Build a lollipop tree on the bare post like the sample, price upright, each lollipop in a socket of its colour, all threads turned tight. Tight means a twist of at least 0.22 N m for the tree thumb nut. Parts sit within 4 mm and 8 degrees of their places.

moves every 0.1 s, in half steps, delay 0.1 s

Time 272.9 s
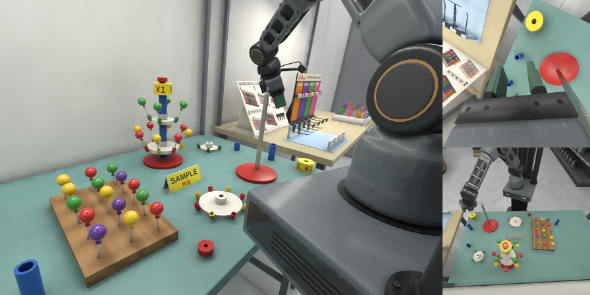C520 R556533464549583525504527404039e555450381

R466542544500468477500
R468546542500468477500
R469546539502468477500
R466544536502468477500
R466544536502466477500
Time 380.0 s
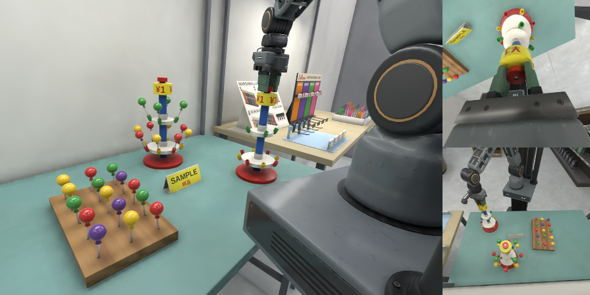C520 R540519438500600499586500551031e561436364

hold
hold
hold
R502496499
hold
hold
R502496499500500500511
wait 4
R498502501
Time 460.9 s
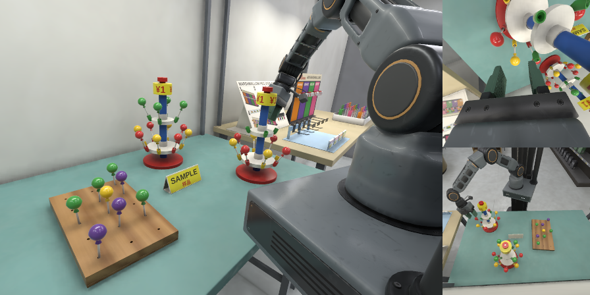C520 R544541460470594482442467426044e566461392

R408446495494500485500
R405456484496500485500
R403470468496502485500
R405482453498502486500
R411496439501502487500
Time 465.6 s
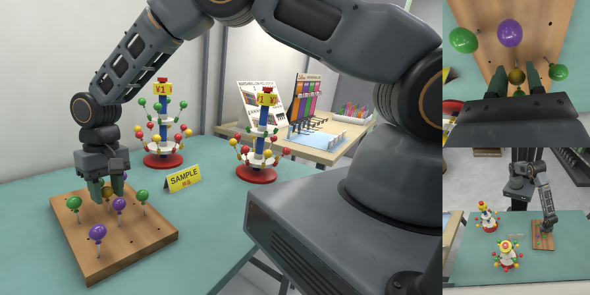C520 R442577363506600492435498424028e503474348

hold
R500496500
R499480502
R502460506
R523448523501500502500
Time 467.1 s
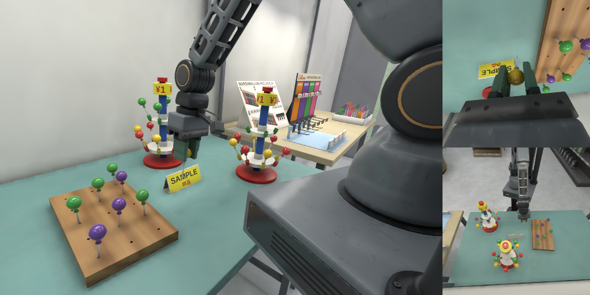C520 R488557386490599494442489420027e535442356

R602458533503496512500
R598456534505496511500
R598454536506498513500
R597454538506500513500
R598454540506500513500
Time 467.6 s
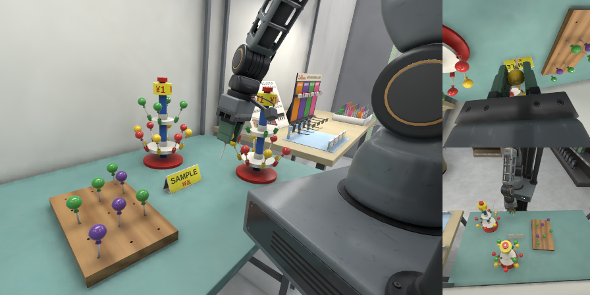C520 R514546395478597498445485418027e555432352

R595458547507500513500
R596462551507500513500
R594472560506498513500
R594482564503498512500
R592498573501496510500
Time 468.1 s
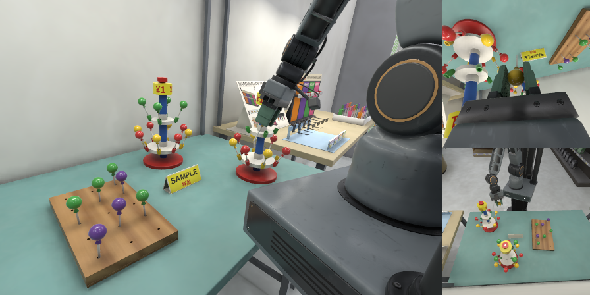C520 R536538407467594502448483417027e566429348

R586512575501494510500
R579528578500492508500
R572540578500492506500
R564552578499492502500
R555560574500492500500
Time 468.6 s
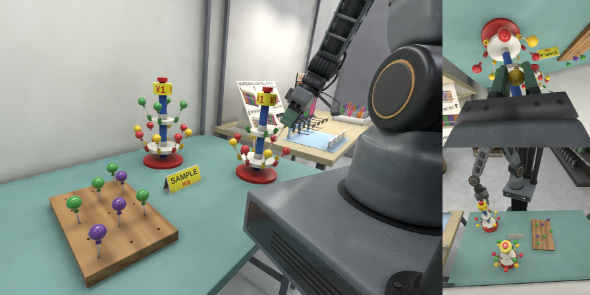C520 R557543426459591499454479414027e573436365

R542560565502494499500
R530556552502496499500
R516544535501498498500
R505530517501498498500
R500516506
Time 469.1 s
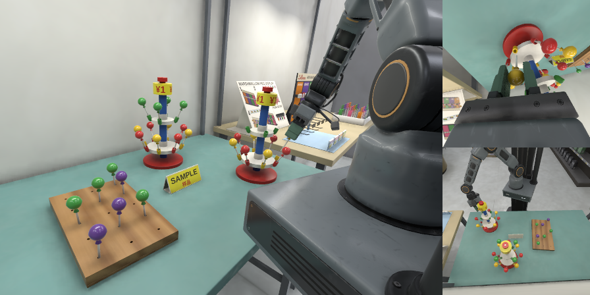C520 R565557440460592498458480411027e579450383

R499506502
hold
hold
R494510500498500499500
R489520497497498497500
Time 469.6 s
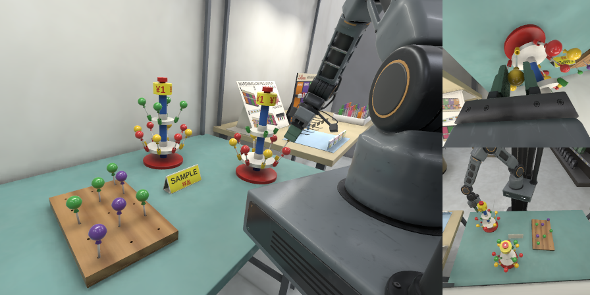C520 R565559440460592498458480411027e578451384

R487526497
R489526499
R489524499
R489522499
hold
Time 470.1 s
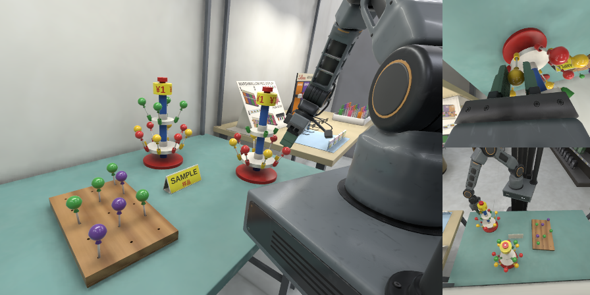C520 R562565440461592497459480411027e577454387

hold
R500500500
hold
R500500500500500500517
hold
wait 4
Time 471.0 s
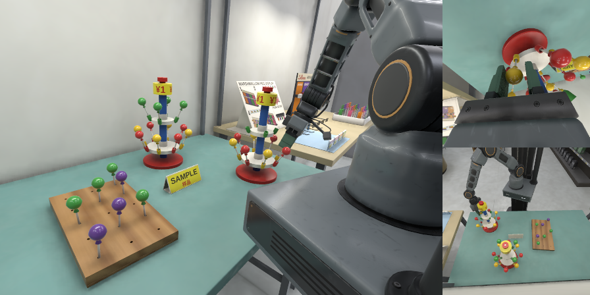C520 R561566440461592497459480411043e577454387

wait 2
R502498499
R508482500
R514462498
R511442480499496498500
R503434456499488496500
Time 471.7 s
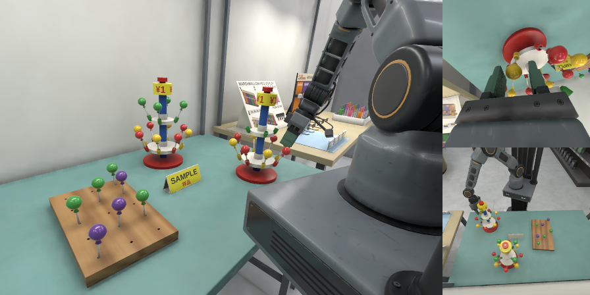C520 R563561439462592497459480411044e577450383

R482440430500480494500
R460454413502476493500
R442470408504472493500
R433478410505470495500
R424488415505470497500
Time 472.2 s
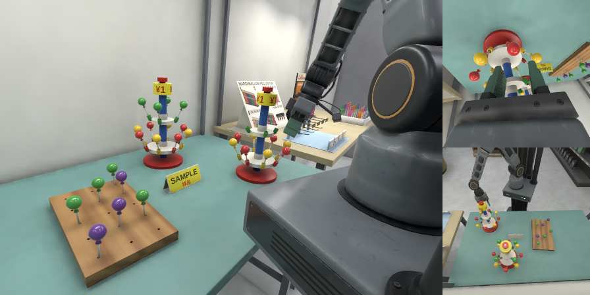C520 R555548420468594492476484404044e571436366

R417498423505470497500
R409508431505472497500
R405512436503474497500
R404518441501474498500
R403524445499476498500
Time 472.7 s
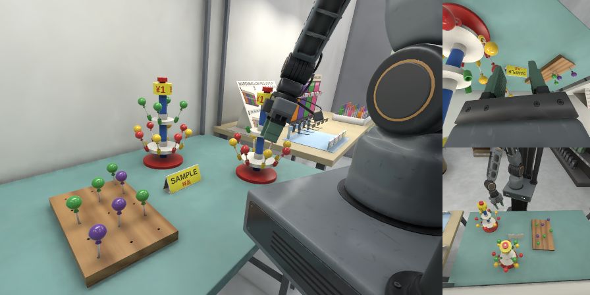C520 R535549402473596490498489401044e563433358

R399528448499478498500
R400528450499478498500
R398528450501478498500
R398526452502478499500
R397526453502478499500
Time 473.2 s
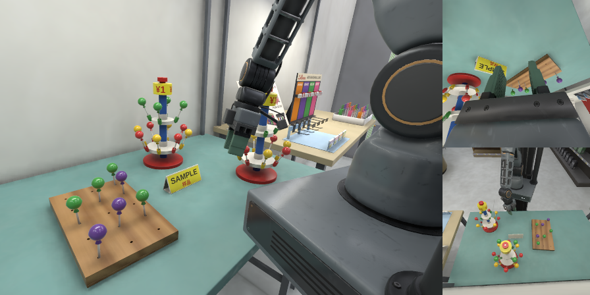C520 R510555388479597485518489402044e549436358

R396524451504478499500
R397520449506476500500
R397518447507474502500
R399516446507474502500
R403518447507474504500
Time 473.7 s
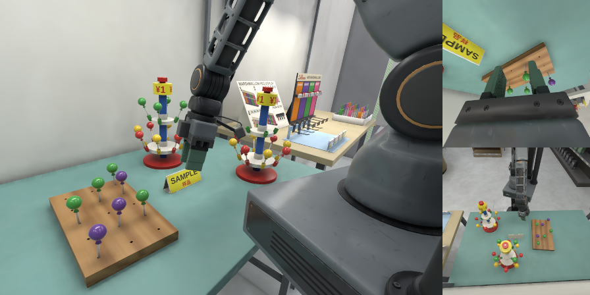C520 R485561375483597485539493408044e533443355

R417518452507476504500
R431518458507480504500
R455518472505486503500
R475518484
R490512494501496502500
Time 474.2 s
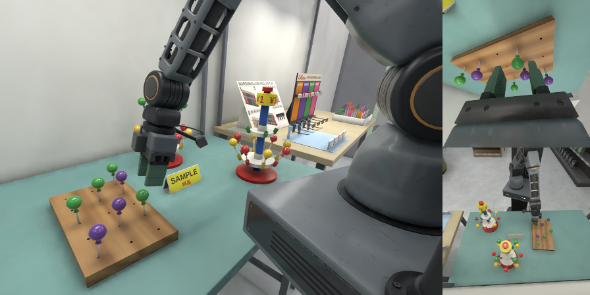C520 R465565364484598488556500417044e521449349

hold
hold
hold
R496504499501502496500
R493510496502500491500
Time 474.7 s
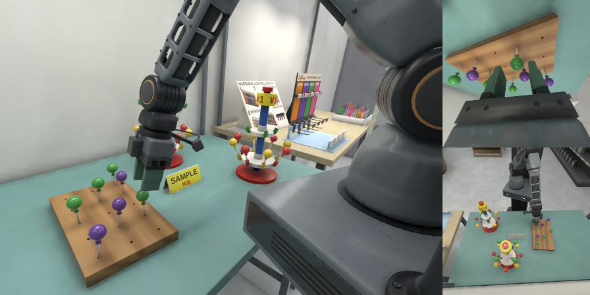C520 R464567363483598488557500418044e520450349

R492518494501500487500
R494526493501500487500
R497532495501500489500
R497536495500500494500
R497530497
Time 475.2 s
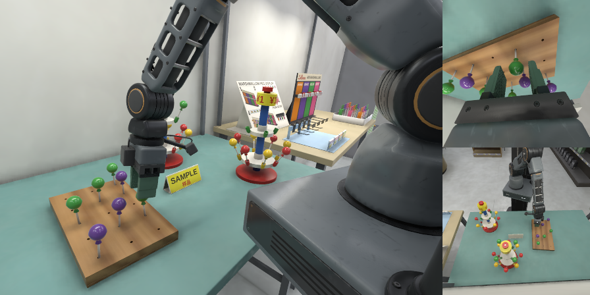C520 R463573361493599490557495418044e514457349

R498520499
R500510500
R500504500
hold
hold
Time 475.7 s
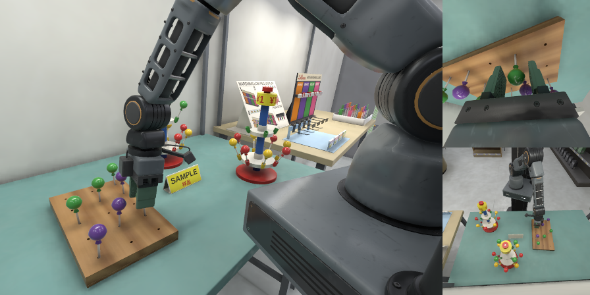C520 R462577361493599489557495418044e512459350

R500500500500500500478
hold
hold
hold
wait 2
R500496500
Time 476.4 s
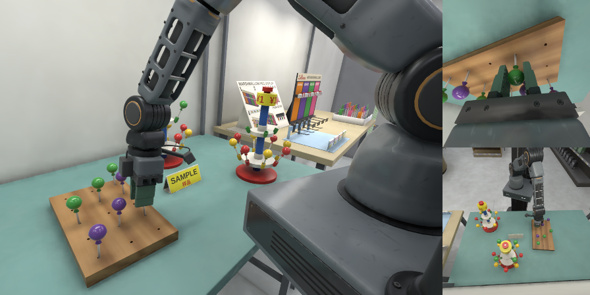C520 R462577361493599489557495418027e512459350

R500480500
R500462500
R513442509502494499500
R530432521504488499500
R553436538506480500500
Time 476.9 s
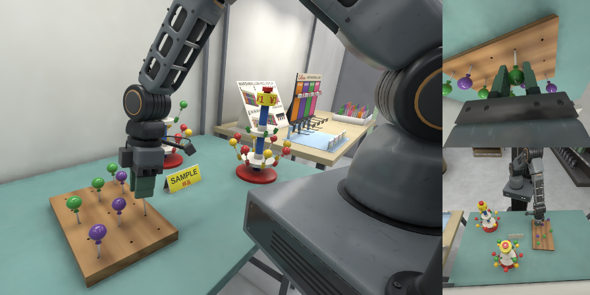C520 R464568362494599490559496419027e518451348

R573448549508476500500
R583462557510474499500
R584466560510474499500
R585468562510474499500
R585470562512476499500
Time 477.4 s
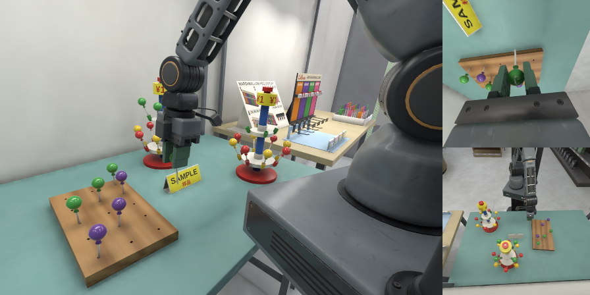C520 R481557374494600496573501432027e531442350

R587470564512476499500
R585466562512476499500
R584464559510478497500
R585460556510476497500
R585456556510476499500
